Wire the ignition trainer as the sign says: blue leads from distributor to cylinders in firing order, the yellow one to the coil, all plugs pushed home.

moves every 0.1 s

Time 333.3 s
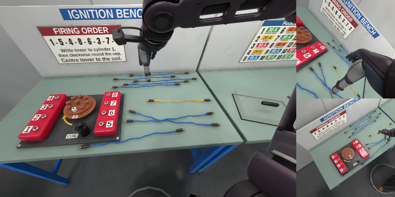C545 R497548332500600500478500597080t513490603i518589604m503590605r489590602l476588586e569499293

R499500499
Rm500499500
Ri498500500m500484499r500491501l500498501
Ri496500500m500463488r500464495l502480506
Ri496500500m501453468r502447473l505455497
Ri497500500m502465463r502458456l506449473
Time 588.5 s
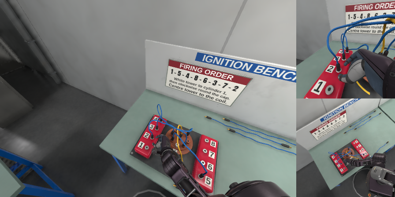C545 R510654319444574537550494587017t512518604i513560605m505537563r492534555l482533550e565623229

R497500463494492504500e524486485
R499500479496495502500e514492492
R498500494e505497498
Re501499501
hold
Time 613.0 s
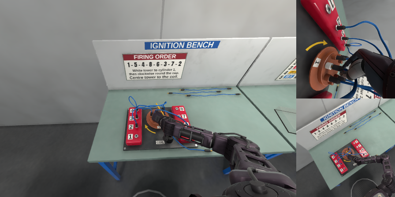C545 R518651357532571562411500546002t512529604i513549606m505537562r492534555l482533550e579600288

Rt502516494i503482493l501500498
R500503501497500500500r500500497
R500503500t502515495m500500497l501501498
Rr500500498
Rm500500497r500500498l500500498
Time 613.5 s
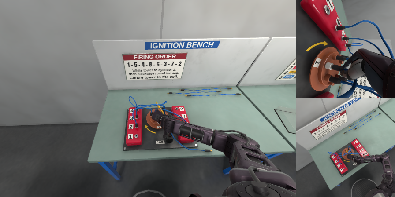C545 R518651358532574559411502546000t512530604i513548605m506537557r492534552l483534547e579599289

R501504500498500500500t504523490i505476488m500500497r500500498l500500498
R501506501497500499500t505531484i507469482r500500498
R502511501496500499500t505532483i507469481m500500498r500500498l500500498
R503516500i507469481m500500498r500501498
R504518499l500501499
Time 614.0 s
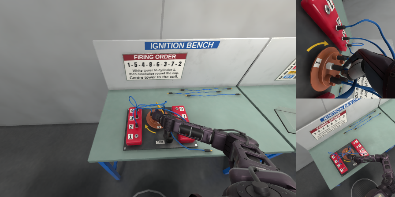C545 R518652359532575558411503546000t510531603i513548605m506537554r492534549l482534544e579599290

R504518498m500501498r500501499l500501499
R503513499
R501509499
R500505499t506527486i506470483m500500501
R499502500t505514495i503484493m500498503r500500502l501499503
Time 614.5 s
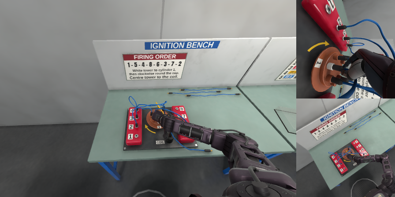C545 R518653358532576557411503546000t510531603i513548605m506538553r492535548l482535543e579599290

R499500500t503498500i500502499m500500505r500499503l500499503
Rt502492501i499508500m500499505r500499507l500499505
Rt502491501i499509500l500499504
Rt501492501i499508500m500500502l500499503
Rt500497500i500503500m500500502
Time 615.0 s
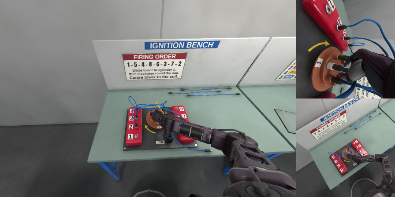C545 R517653358532576556411504546013t513522605i512557605m506537559r492533554l482533549e578599290

R497500497500500499500t500497500i500503500r499500502l500500501
R492500484500503498500m499500502r499501503e498504497
R487500468501507497500e495512491
R486507454502512496500m500500502e490522482
R490515447503516496500r500500499e485530474
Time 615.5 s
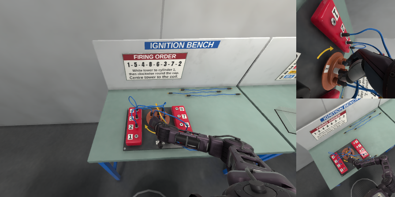C546 R514654347540574554416506553016t513520605i513560605m505537561r491534557l482533550e576603286

R498519445503519496500m500500501
R507518446503520497500e488532457
R519512449503519498500e496528445
R529506451502519499500e503522435
R539498458501518500500e508513433
